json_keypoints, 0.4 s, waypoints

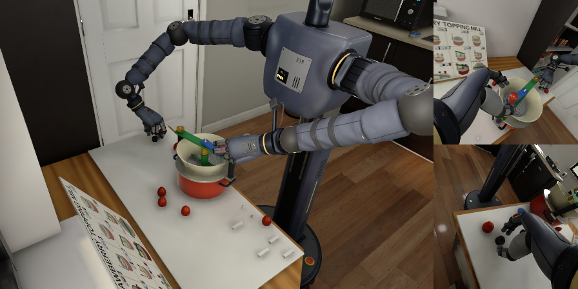R 426 -393 40, 0 0 -100, -63 78 0, 35, tips 15 21 124, 24 71 125, 7 71 125, -10 40 66, -22 39 59. L 397 37 245, -18 -78 -60, -98 22 0, 51, tips 15 -14 124, 24 -79 125, 7 -80 125, -10 -40 66, -21 -39 59. Camera 925 634 827, -51 -63 -59, -80 59 6
{"right": {"points": [426.4, -393.5, 159.7, 443.5, -414.7, 39.6, 409.2, -371.8, 39.8], "thumb": [15.4, 20.9, 124.2], "index": [23.7, 70.8, 125.2], "middle": [6.6, 70.9, 125.2], "ring": [-9.9, 40.5, 65.6], "little": [-21.6, 39.0, 59.3]}, "left": {"points": [417.9, 129.8, 317.8, 362.3, 44.3, 245.4, 431.1, 28.8, 245.2], "thumb": [15.2, -14.0, 124.4], "index": [23.7, -79.4, 125.5], "middle": [6.7, -79.8, 124.9], "ring": [-9.7, -40.1, 66.3], "little": [-21.2, -38.7, 59.3]}}

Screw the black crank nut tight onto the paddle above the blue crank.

{"right": {"points": [426.3, -393.0, 146.7, 439.5, -409.3, 26.7, 413.1, -376.3, 26.7], "thumb": [15.0, 27.0, 124.3], "index": [23.7, 62.7, 125.2], "middle": [6.6, 62.9, 125.1], "ring": [-10.1, 40.7, 66.1], "little": [-21.5, 39.5, 58.6]}, "left": {"points": [418.3, 129.8, 317.7, 362.6, 44.4, 245.4, 431.2, 28.7, 245.2], "thumb": [15.4, -13.9, 124.4], "index": [23.0, -79.2, 125.5], "ring": [-10.6, -40.2, 65.8], "little": [-20.8, -39.2, 59.1]}}
